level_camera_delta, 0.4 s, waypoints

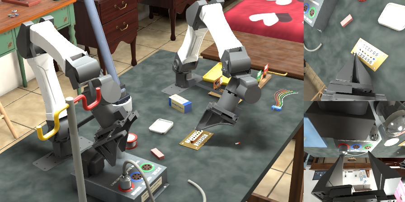R -125 790 1129, 50 84 -21, 28 7 96, 75. L 114 844 1344, -49 82 -31, 15 43 89, 4. Camera 908, -2 48 87, 100 4 0

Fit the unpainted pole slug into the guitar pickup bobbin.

L493500505536464526496
